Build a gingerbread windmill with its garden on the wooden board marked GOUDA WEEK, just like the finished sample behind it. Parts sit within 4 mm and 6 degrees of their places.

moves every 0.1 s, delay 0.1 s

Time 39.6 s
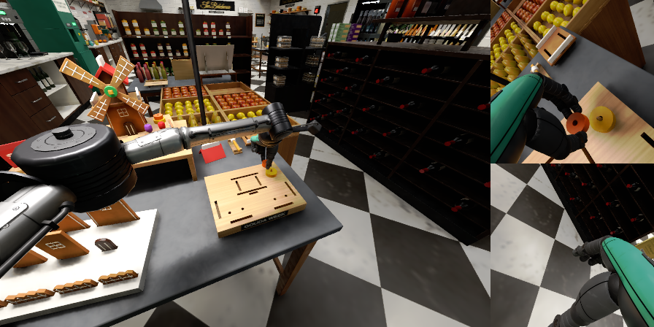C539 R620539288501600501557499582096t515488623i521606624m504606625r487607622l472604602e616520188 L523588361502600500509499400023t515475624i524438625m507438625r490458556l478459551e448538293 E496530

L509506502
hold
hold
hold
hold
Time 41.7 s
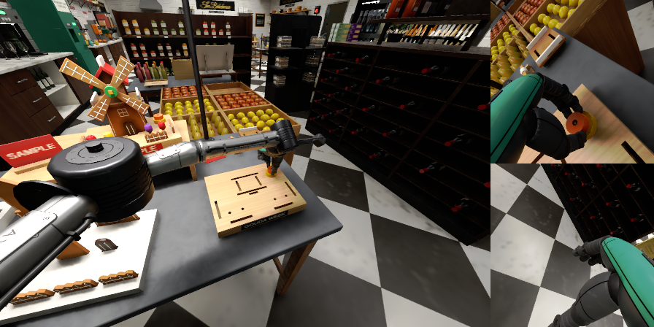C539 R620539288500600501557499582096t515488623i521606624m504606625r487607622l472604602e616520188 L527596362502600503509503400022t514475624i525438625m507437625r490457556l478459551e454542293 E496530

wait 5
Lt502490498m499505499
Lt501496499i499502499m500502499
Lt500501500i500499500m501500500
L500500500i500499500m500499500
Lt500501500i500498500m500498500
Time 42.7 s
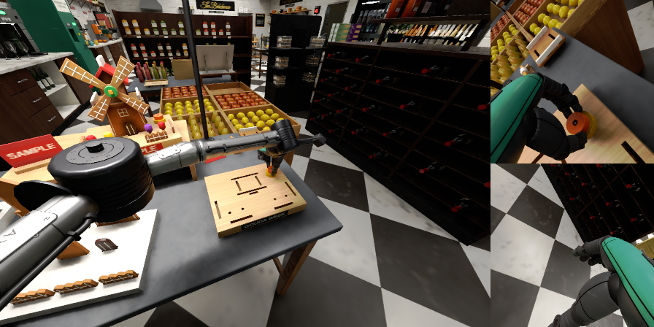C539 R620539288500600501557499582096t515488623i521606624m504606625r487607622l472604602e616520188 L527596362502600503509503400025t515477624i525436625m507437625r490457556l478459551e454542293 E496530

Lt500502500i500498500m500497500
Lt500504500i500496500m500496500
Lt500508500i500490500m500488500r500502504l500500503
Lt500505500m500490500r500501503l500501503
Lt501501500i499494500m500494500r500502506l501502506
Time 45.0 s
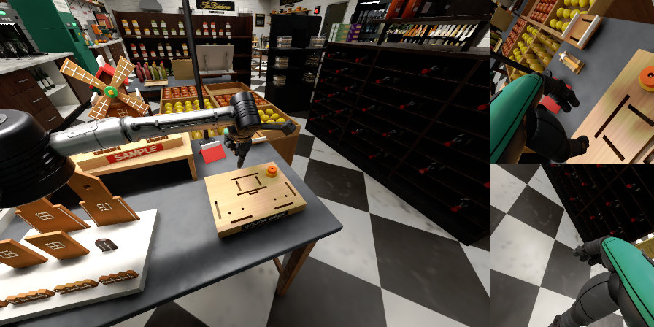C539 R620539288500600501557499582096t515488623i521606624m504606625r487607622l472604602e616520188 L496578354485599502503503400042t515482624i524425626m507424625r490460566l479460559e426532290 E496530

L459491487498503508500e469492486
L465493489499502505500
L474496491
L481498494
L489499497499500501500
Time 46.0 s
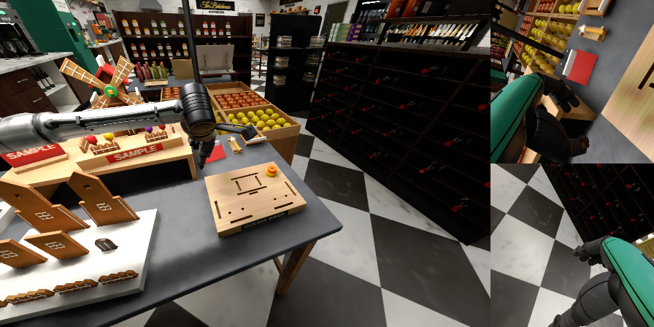C539 R620539288500600501557499582096t515488623i521606624m504606625r487607622l472604602e616520188 L472574346473596502499501400042t515482624i524425626m507424625r490460566l479460559e408528282 E496530

B494491510
B489482520
B485474528
B482467535
B479463540
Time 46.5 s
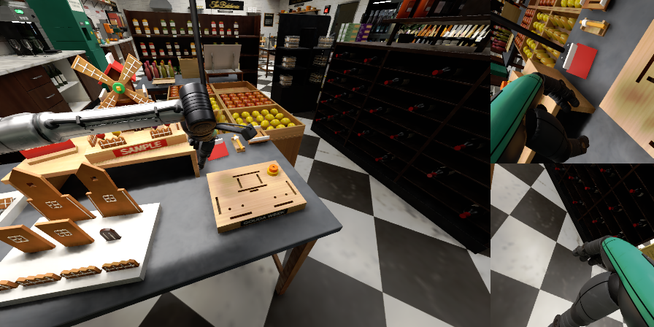C539 R620538288501600501557499582096t515488623i521606624m504606625r487607622l472604602e617520188 L472574346473596502499501400042t515482624i524425626m507424625r490460566l479460559e409528281 E496530

B478461542
B478461542
B480464539
B482469534
B485475527
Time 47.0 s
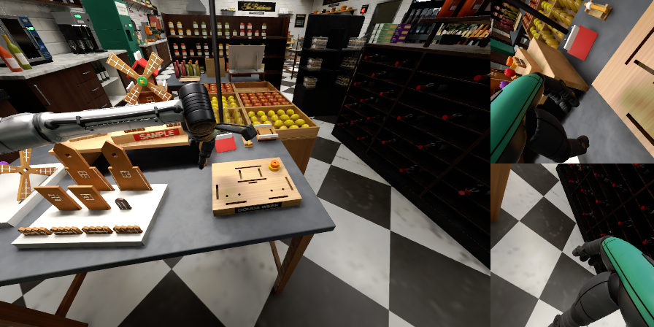C539 R620539288500600501557499582096t515488623i521606624m504606625r487607622l472604602e615520188 L472574346473596502499501400042t515482624i524425626m507424625r490460566l479460559e408528282 E496530

B490483518
B495492508
hold
hold
hold
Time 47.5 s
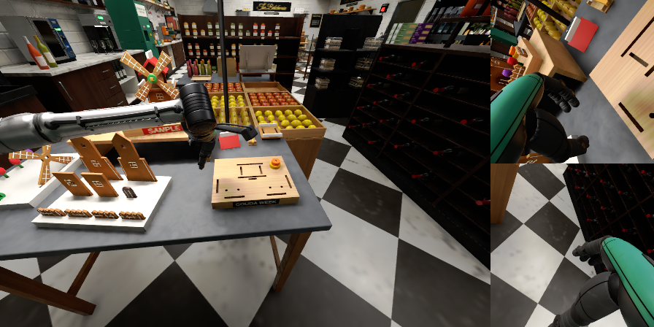C539 R620539288500600501557499582096t515488623i521606624m504606625r487607622l472604602e615520188 L472574346473596502498502400042t515482624i524425626m507424625r490460566l479460559e408528282 E496530

hold
hold
hold
hold
L493498499t500498500i500503500m500502500
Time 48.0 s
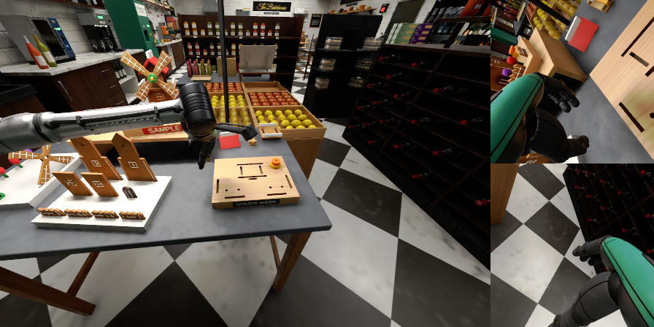C539 R620539288500600501557499582096t515488623i521606624m504606625r487607622l472604602e616520188 L472574346473596502499501400042t515482624i524425626m507424625r490460566l479460559e408528282 E496530

L486496498t500495500i500505500m500505500
L473498496500500501500i500505500m500505500
L460502493500500502500t500496500i500504500m500505500
L447506491500501503500t500499500i500501500m500501500
L440509490499501504500t500495499i500503499m500503499r500500499l500500499e461504463
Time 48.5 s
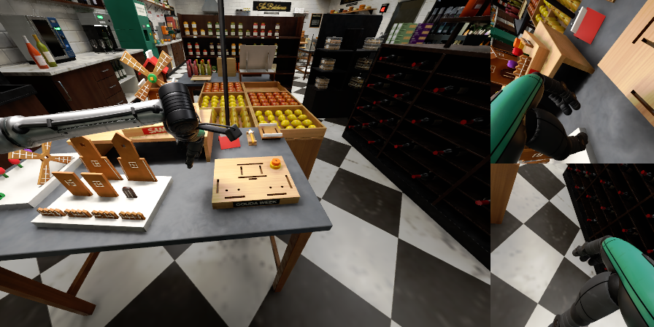C539 R620539288500600501557499582096t515488623i521606624m504606625r487607622l472604602e616520188 L462573345471596502498502400032t515477624i524430626m507430625r490460566l479460559e400529276 E496530

L437512489499501504500t500501500i500501500m500501500r500500501l500501500e464505460
L438514489500501505500t500497500i500503500m500503500r499500500e468508459
L442517489500501504500t500500501i500499500m500500501r500500501l500500501e473508459
L448519491500501504500i500499500m500499500
L456518492
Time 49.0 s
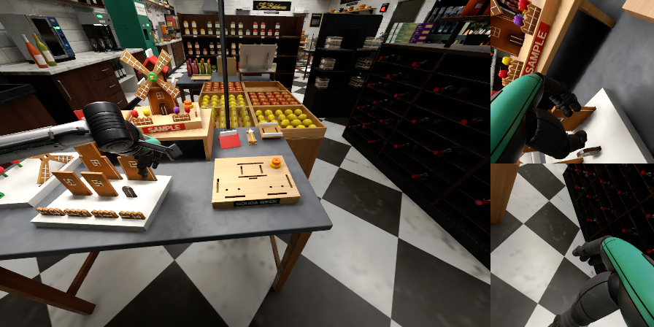C539 R620538288500600501557499582096t515488623i521606624m504606625r487607622l472604602e616520188 L430580339464593503496501400026t515474624i524433625m507433625r490460566l479461559e383533256 E496530

L465517493499500502500
L475513496
L484511498500500501500
L492506499
hold
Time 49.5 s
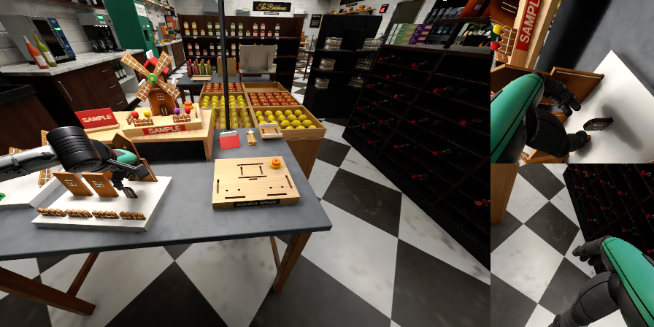C539 R620539288500600501557499582096t515488623i521606624m504606625r487607622l472604602e616520188 L413588337461592502496501400028t515475625i524432625m507431625r490460566l479461560e378536244 E496530

hold
hold
hold
L500508501499500500500t500496500i500503500m500503500
L501515501499499500500t500494500i500505500m500505500
L501518500499499500500t500494500i500505500m500505500
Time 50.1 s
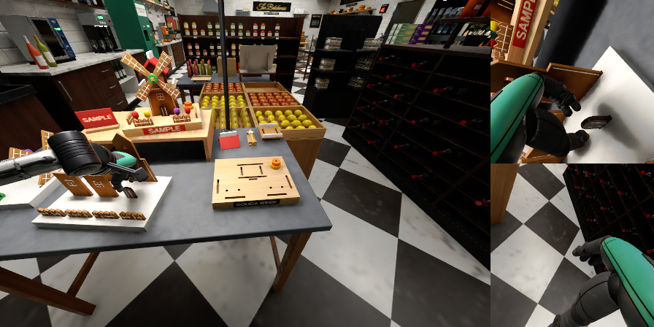C539 R620539288500600501557499582096t515488623i521606624m504606625r487607622l472604602e616520188 L412590337461592502496501400027t515474625i524432625m507432625r490460566l479461560e378537244 E496530

L500514500t500495500i500505500m500505500
L500509499t500495500i500505500m500505500
Lt500495500i500505500m500505500
L500500500t500494500i500505500m500505500
Lt499494500i500505500m500505500
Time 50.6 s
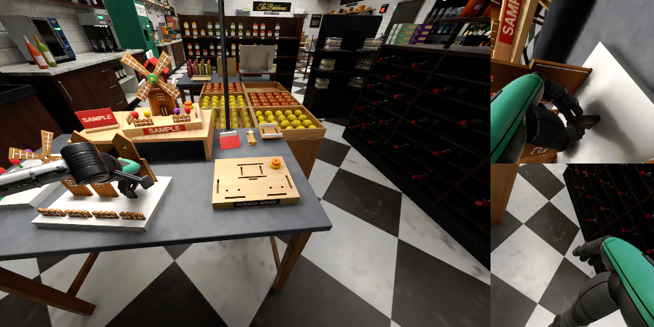C539 R620539288501600501557499582096t515488623i521606624m504606625r487607622l472604602e616520188 L413596337461592501497500400008t516464625i524441625m507441625r490460566l479461560e378538245 E496530

Lt499498500i500505500m500505500
Lt500497499i500503500m500501500
Lt501490497i499502499m499502498r500500499l500500499
Lt501485495i499504498m499504497r500500497l500500497
Lt501483494i498506497m499506497l501500497
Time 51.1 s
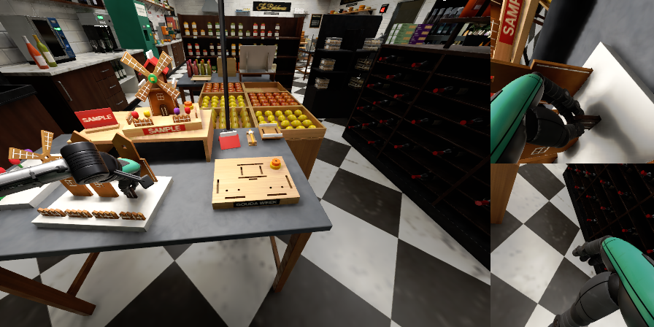C539 R620539288500600501557499582096t515488623i521606624m504606625r487607622l472604602e616520188 L413596337461592501497500400004t515463625i524445626m506444626r490460566l479461560e378538245 E496530

Lr500500497
Lr500500497l501499498
Lm500507497l500500498
Lr500500497l500500498
Lr500500497l500500498
L500498500
L500490500r499499498l500499498
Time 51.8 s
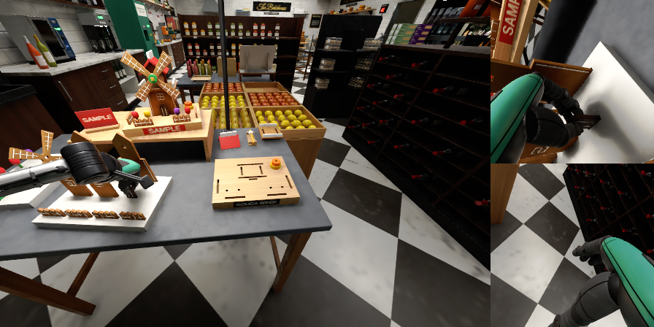C539 R620539288501600501557499582096t515488623i521606624m504606625r487607622l472604602e616520188 L412596337461592501497500400002t515461625i523444625m506444625r491460560l479460554e378538245 E496530

L500481500
L502479501
L507481501i499507497r500499498l500499499
L519485503e505493513
L533488506e511492525
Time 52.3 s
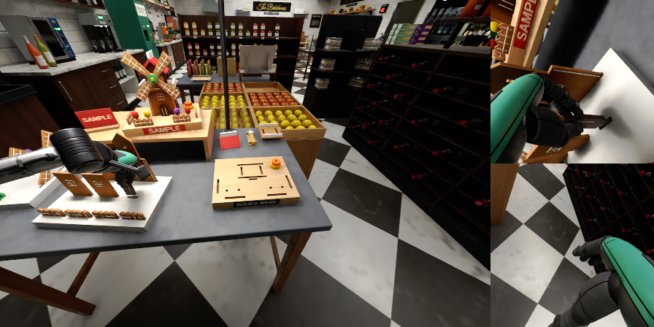C539 R620539288501600501557499582096t515488623i521606624m504606625r487607622l472604602e616520188 L414588337461592501497500400002t515461625i523444625m506444625r490459557l478459552e378537246 E496530

L548490509500499501500i499507498r500498499e518493537
L558492510500498501500e525495545
L564493511501498500500e532496548
L565495511501498500500e539495548
L566494512501498500500e545496546
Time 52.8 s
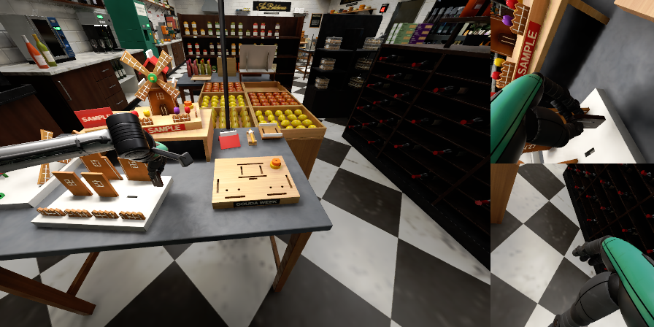C539 R620538288501600501557499582096t515488623i521606624m504606625r487607622l472604602e616520188 L439583341461592501498500400002t515461625i524444626m506444625r490457556l478458551e389533265 E496530

L566495511501497500500e549496542
L566496510502497500500e553497537
L566498510502497500500e556499532
L566499511502497500500e560501527
L565502511502497500500e563504522
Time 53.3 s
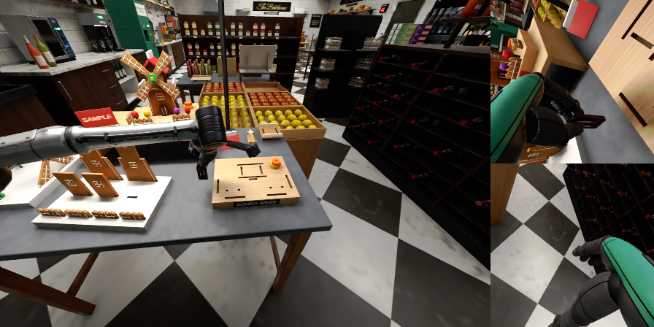C539 R620539288501600501557499582096t515488623i521606624m504606625r487607622l472604602e616520188 L470581346461592500503502400002t515461625i524444626m506444625r490457556l478458551e415531286 E496530

L561503510e560503515
L555506509501499500500e556505509
L546507508e548506504
L536509506501500499500e538506501
L524509504
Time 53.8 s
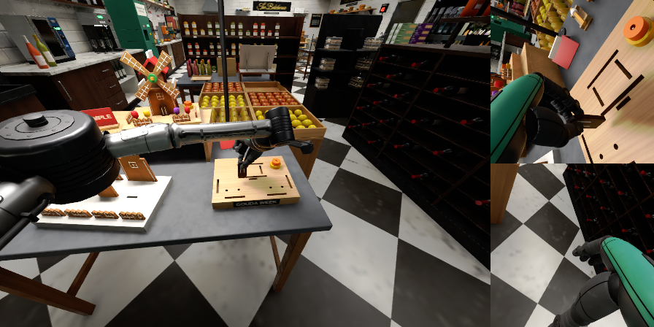C539 R620539288501600501557499582096t515488623i521606624m504606625r487607622l472604602e616520188 L503584352461592499508502400002t515461625i524444626m506444625r490457556l478458551e446534293 E496530

L514508503
L506505502
hold
L499500500501500500500
Lt502486495l500500499
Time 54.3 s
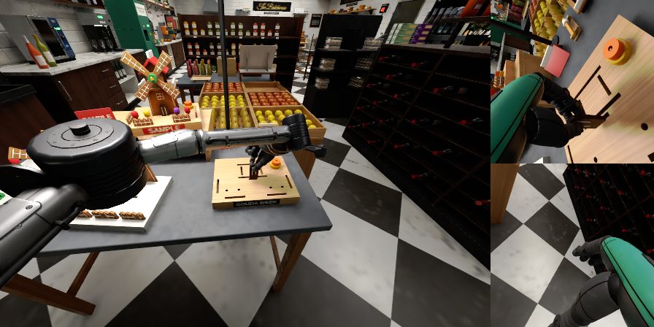C539 R620539288501600501557499582096t515488623i521606624m504606625r487607622l472604602e616520188 L511587353461592500508503400002t515461625i524444626m506444625r490457556l478458551e454536293 E496530

hold
hold
L500501502
L500503503501499501500e504506500
L500504504502498501500e505510500
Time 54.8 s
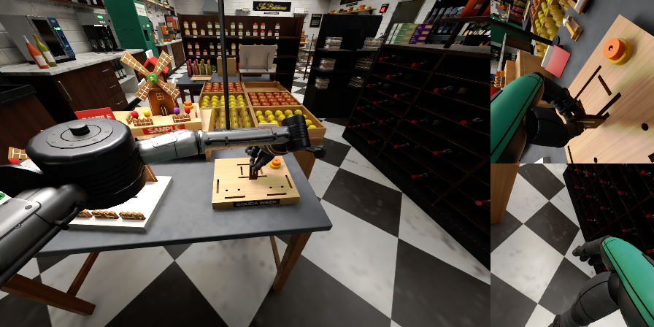C539 R620539288500600501557499582096t515488623i521606624m504606625r487607622l472604602e616520188 L511587354461592500508504400002t515461625i524444626m506444625r490457556l478458551e454536293 E496530

L500503503502498501500e505509500
L500503502
L501503500
L500504500
L500504500
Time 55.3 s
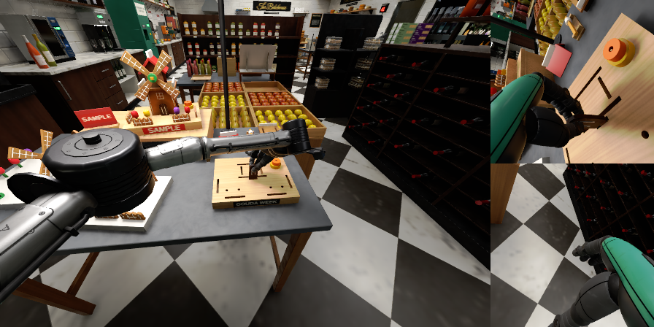C539 R620538288501600501557499582096t515488623i521606624m504606625r487607622l472604602e616520188 L511589355460592501510506401002t515461625i524444626m506444625r490457556l478458551e455539292 E496530

L500504500
L500504500
L500505500
L500505500
L500504500i498508497
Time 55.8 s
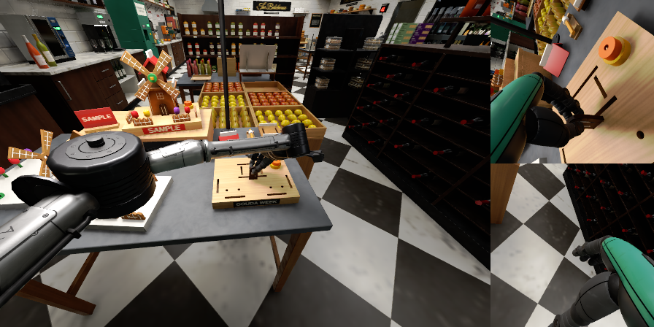C539 R620538288500600501557499582096t515488623i521606624m504606625r487607622l472604602e616520188 L511592355460592501510506401002t515461625i524444626m506444625r490457556l478458551e456540292 E496530

L500504500
L500504500
L500504500
hold
L500500500
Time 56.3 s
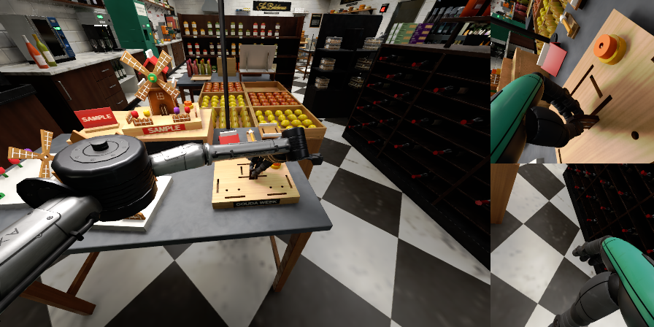C539 R620538288500600501557499582096t515488623i521606624m504606625r487607622l472604602e616520188 L511594355460592501510506401002t515461625i524445625m506444625r490457556l478458551e456541292 E496530

hold
L500500500
hold
hold
hold
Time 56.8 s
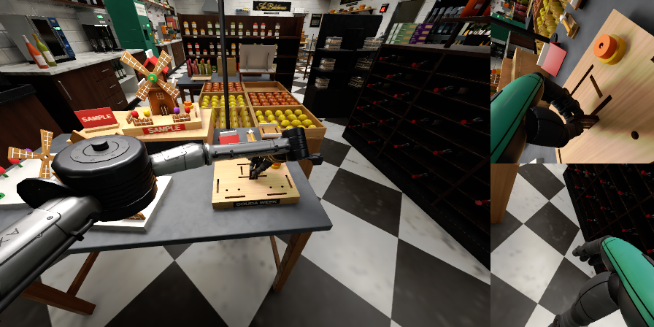C539 R620538288501600501557499582096t515488623i521606624m504606625r487607622l472604602e616520188 L511594355460592501510506401002t515461625i524445625m506444625r490457556l478458551e456541292 E496530

Lt502489497i499506498m500505498
Lt501496499i499502499m500502499
Lt500501500i500499500m500499500
hold
Lt500501500i500498500m500498500
Lt500502500i500498500m500498500
Lt500506500i500495500m500495500r500501501l500500501
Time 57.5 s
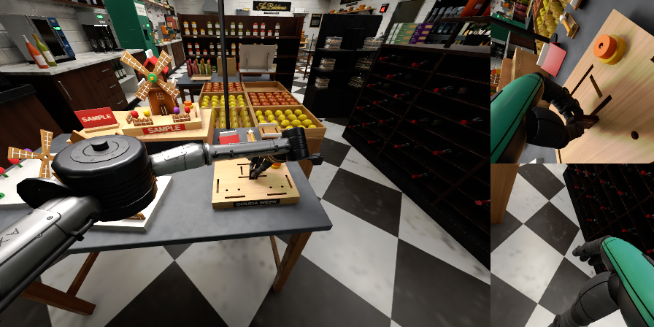C539 R620538288500600501557499582096t515488623i521606624m504606625r487607622l472604602e616520188 L511594355460592501510506401006t515464625i524443626m507442626r490457556l478458551e456541292 E496530

Lt500506499r500502504l500501503
Lt500503499l501503504
Lr500502506l501501504
Lr500501504l501500502
Ll500500502
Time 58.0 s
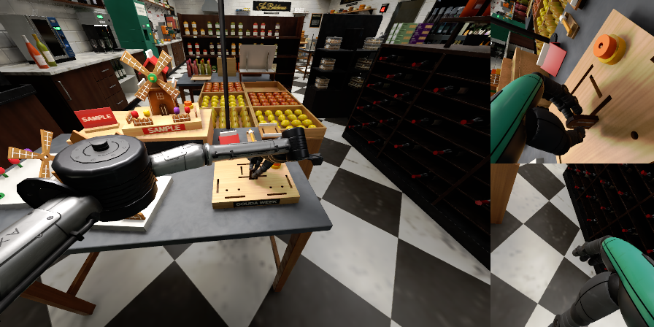C539 R620538288500600501557499582096t515488623i521606624m504606625r487607622l472604602e616520188 L511594355460592501510506401016t515469624i524438626m507437626r490459560l478461555e456541292 E496530

Lr500500502l500500502
Lr500500502
Lr500500502l500500502
L499498499t500503500i500498500m500498500r500500502
L499491499t500506500i500494500m500494500
L498483500l501500501
L493477499
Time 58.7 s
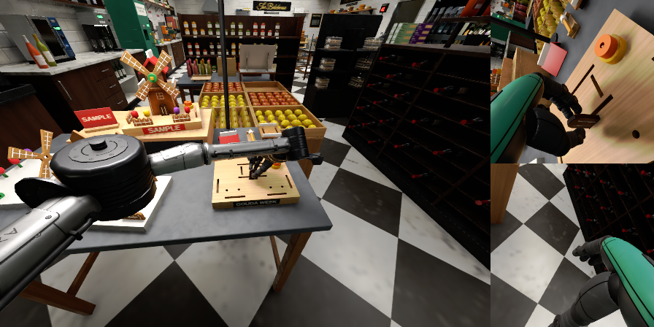C539 R620538288500600501557499582096t515488623i521606624m504606625r487607622l472604602e616520188 L511593355460592501510506401019t515470624i524437626m507436626r490460565l478461558e456541292 E496530

L484475497
L468476495499501499500
L455477493499501498500
L445479491499501497500e440489494
L441481490499502497500e438489488
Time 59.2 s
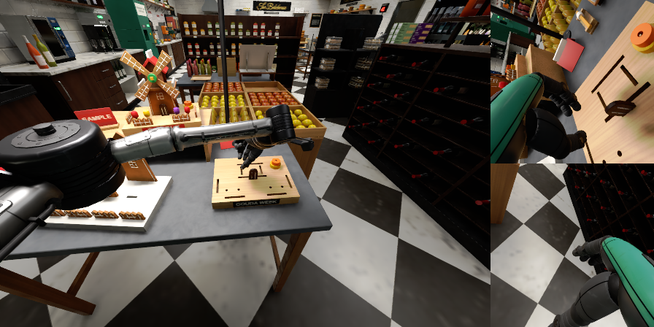C539 R620539288500600501557499582096t515488623i521606624m504606625r487607622l472604602e616520188 L499580353461592502509506401028t515474624i524432626m507431626r490460566l479461559e441536293 E496530

L439483489499502497500e438493482
L438484489498502497500e439496476
L438487489498502497500e442498471
L438488488498502497500e444499465
L438489488499502497500e449500461
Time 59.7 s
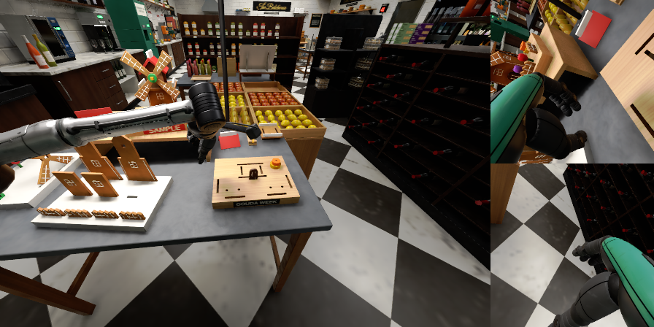C539 R620539288500600501557499582096t515488623i521606624m504606625r487607622l472604602e616520188 L468571348467594503505505400028t515474624i524432626m507431626r490460566l479461559e409533282 E496530

L437490488499502497500e453501457
L437492488498502496500e458503454
L437493489498502496500e463502451
L437494490499502496500
L437495490499502497500
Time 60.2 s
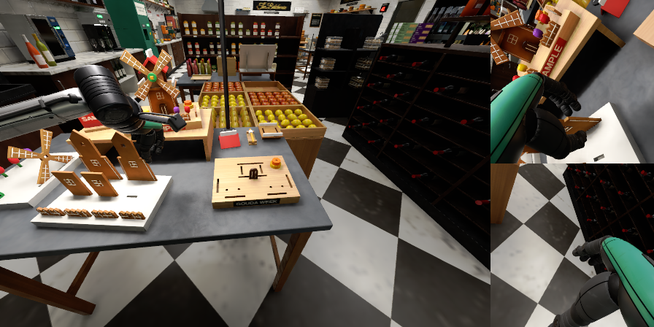C539 R620538288500600501557499582096t515488623i521606624m504606625r487607622l472604602e616520188 L435567341473596503501503400028t515474624i524432626m507431626r490460566l479461559e385533259 E496530

L437498491499502497500
L437499493499502497500
L436503495499502497500
L437506496499502498500
L441509498499501498500
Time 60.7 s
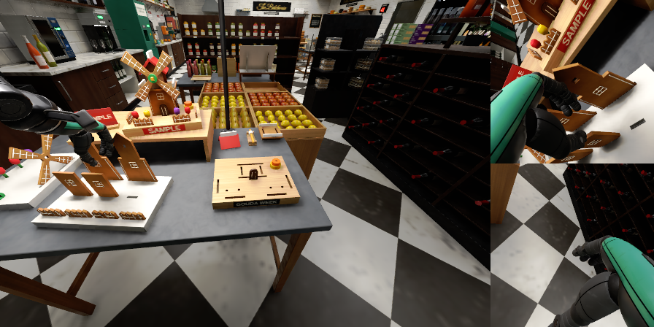C539 R620539288500600501557499582096t515488623i521606624m504606625r487607622l472604602e616520188 L405566338478597502498502400028t515474624i524432626m507431626r490460566l479461559e375535237 E496530

L447512501
L456513502
L465513503
L476511503
L484509502
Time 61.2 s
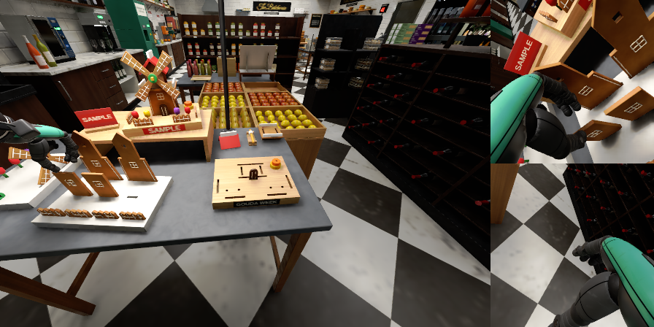C539 R620539288500600501557499582096t515488623i521606624m504606625r487607622l472604602e616520188 L376572338480598501496501400028t515474624i524432626m507431626r490460566l479461559e374537230 E496530

L492506501
L497502500
hold
hold
hold
L500500500500501500500
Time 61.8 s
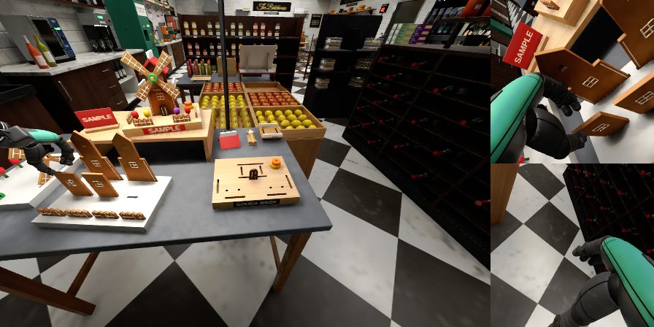C539 R620539288501600501557499582096t515488623i521606624m504606625r487607622l472604602e616520188 L372575338480598502496501400028t515474624i524432626m507431626r490460566l479461559e374537230 E496530

L501504500t500496501i500506500m500506500
L501511499500500499500
L501517499t500495500i500506500m500506500
L500517499t500494500i500506500m500506500
L500513500t500494500i500506500m500506500
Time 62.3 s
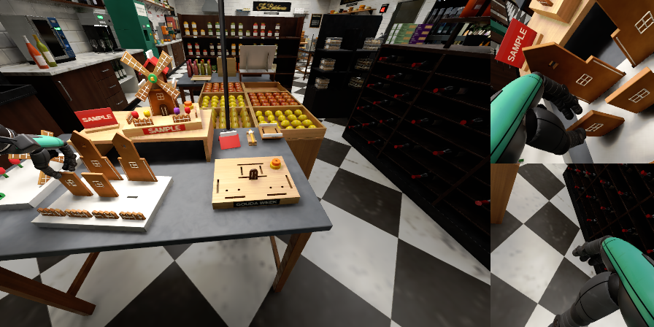C539 R620539288500600501557499582096t515488623i521606624m504606625r487607622l472604602e616520188 L372580338481598502496501400017t515470625i524439626m507438626r490460566l479461559e374537230 E496530

L500506500t500495500i500506500m500506500
Lt500494500i500506500m500506500
Lt500494500i500506500m500506500
Lt500496499i499503499m500502499
Lt501490496i498504497m499503497r500500498l500500499
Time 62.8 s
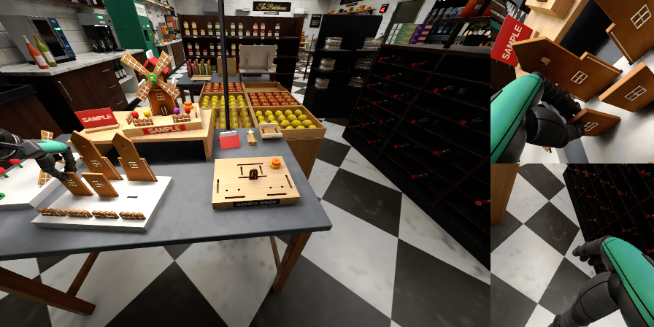C539 R620539288500600501557499582096t515488623i521606624m504606625r487607622l472604602e616520188 L372582338481598502496501400004t515465626i525446627m507446627r490460566l479461559e374538229 E496530

Lt502484494i498506497m499505496r500500497l500500497
Lt502484494i498507497m499506496
Li498509497m499508497r500500497l501500498
Lr500500497l501499498
Lr500500497l501499498
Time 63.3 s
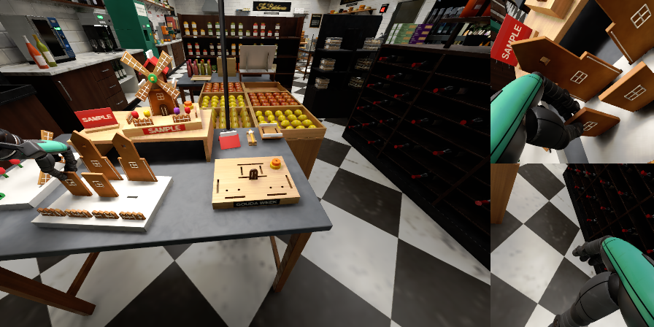C539 R620539288501600501557499582096t515488623i521606624m504606625r487607622l472604602e616520188 L372582338481598502496501400002t515463624i523446626m506446625r490460562l479460556e374538229 E496530

hold
Li499508497r500500497l500500498
hold
Lm500506497r500499497l500500498
L500495500
L500485500
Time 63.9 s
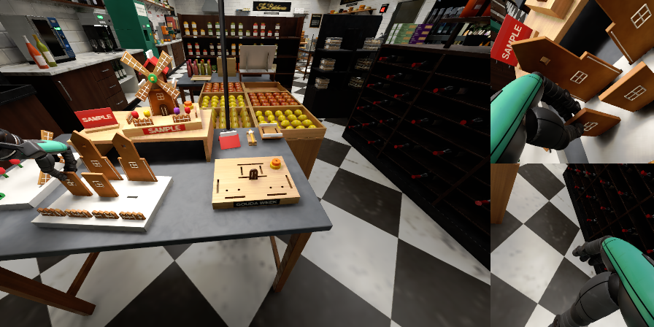C539 R620539288501600501557499582096t515488623i521606624m504606625r487607622l472604602e616520188 L372582338481598502496501400002t515463624i524446626m506446626r491460558l479460552e374538229 E496530

L500473498500502500500r499499499l500499499
L500460495500505500500
L501453490500508500500
L506451485500511500500r500498499
L515456484500513500500
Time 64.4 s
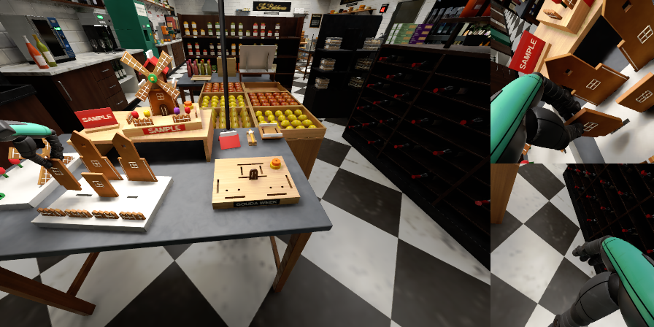C539 R620539288501600501557499582096t515488623i521606624m504606625r487607622l472604602e616520188 L372567336481598503489501401002t515463624i524446626m506446626r490458556l478459551e374536228 E496530

L527463487500515499500
L539471493500516499500
L551478500500518500500e501495512
L559483507500520500500e502494520
L562489510500521499500e504494526
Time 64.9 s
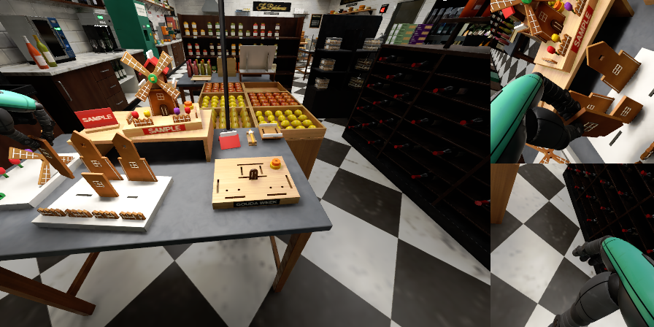C539 R620539288501600501557499582096t515488623i521606624m504606625r487607622l472604602e616520188 L385550331482598509466502406002t515463624i524446626m506446626r490457556l478459551e374534229 E496530

L562495513500521499500e506496529
L562500515500521499500e508496531
L561504517501521499500
L560508518501522499500
L559511519501521499500
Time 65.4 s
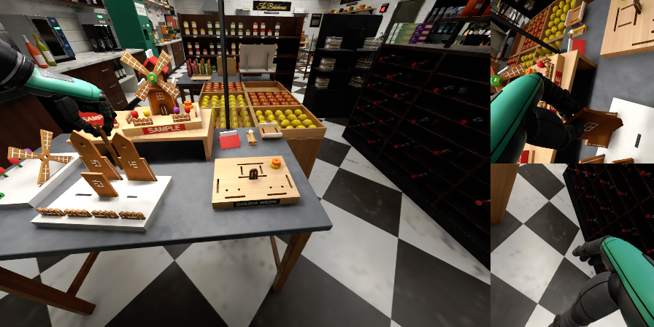C539 R620538288501600501557499582096t515488623i521606624m504606625r487607622l472604602e616520188 L421547338487598516431503428002t515463624i524446626m506446626r490457556l478459551e378531244 E496530

L558514521500521499500
L557517521500520499500e523502539
L557518521501519499500e526502538
L557519521501518499500e529505536
L556520520501516499500e534507538
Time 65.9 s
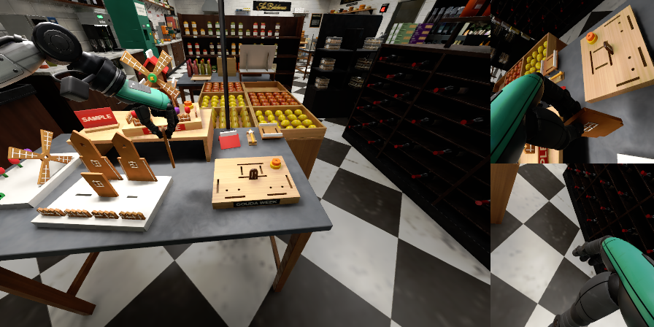C539 R620538288501600501557499582096t515488623i521606624m504606625r487607622l472604602e616520188 L449553348494598519411503455002t515463624i524446626m506446626r490457556l478459551e389532265 E496530

L556520520501515499500e537507535
L556521520501514500500e541508533
L554520519501512500500e543507530
L550519517501510500500e542507524
L543516515501507499500e538506519
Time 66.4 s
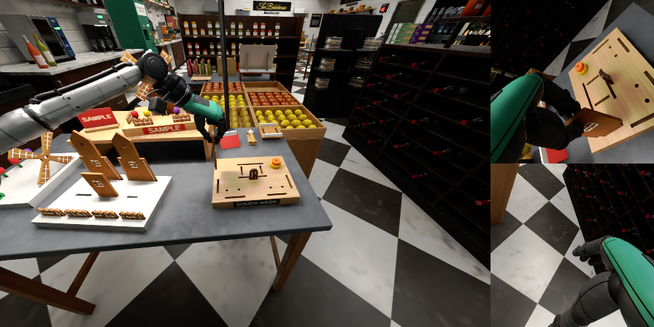C539 R620538288501600501557499582096t515488623i521606624m504606625r487607622l472604602e616520188 L479564359501598520402504482002t515463624i524446626m506446626r490457556l478459551e410536283 E496530

L535513512e531504513
L526512509501501500500
L517509506
L510507504
hold
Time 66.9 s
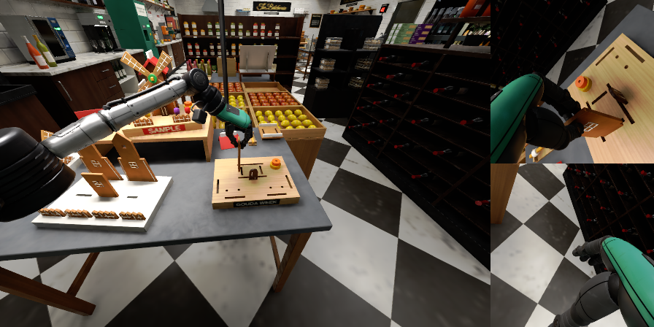C539 R620539288501600501557499582096t515488623i521606624m504606625r487607622l472604602e616520188 L499573365503598520400505492002t515463624i524446626m506446626r490457556l478459551e425538290 E496530

hold
hold
Li497509496m500507496
hold
hold
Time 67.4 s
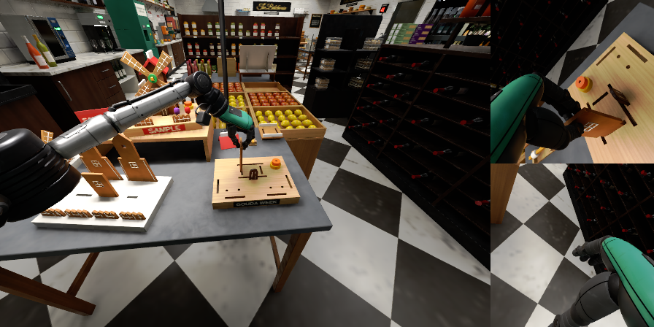C539 R620539288501600501557499582096t515488623i521606624m504606625r487607622l472604602e616520188 L500573366503598520401505491002t515463624i524447626m506446626r490457556l478459551e426539290 E496530

L501501499500499499500
L501503498500498498500
L501504498
L501504499
L500504500
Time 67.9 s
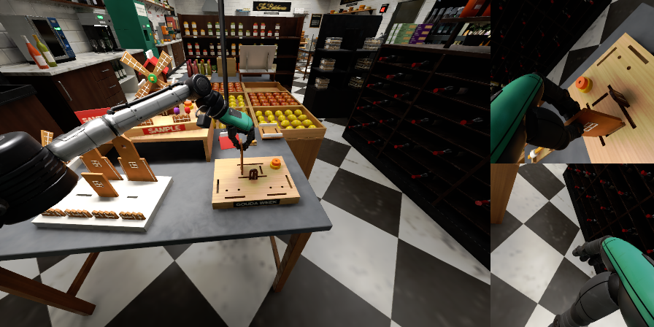C539 R620539288500600501557499582096t515488623i521606624m504606625r487607622l472604602e616520188 L500574366504598521401507489002t515463624i523447625m507446625r490457556l478459551e425540290 E496530

L500505500
L500504499
L500504499
L500500500i499508497m499506497
hold
